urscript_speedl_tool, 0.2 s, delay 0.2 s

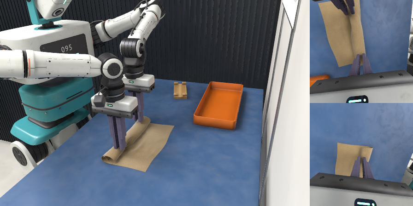R -133 477 657, -1 100 0, -92 0 39, 9. L -84 471 811, 0 100 1, -92 0 39, 10. Base. Camera 515, -2 45 89, 100 5 0

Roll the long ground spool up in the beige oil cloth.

speedl(in_tool([0.001, 0.080, -0.026, 0.00, 0.00, 0.00]), a=5) # right
rq_move(236) # right
speedl(in_tool([0.004, 0.004, 0.026, 0.00, 0.00, 0.00]), a=5) # left
rq_move(235) # left
set_base([0.000, 0.000, 0.00])
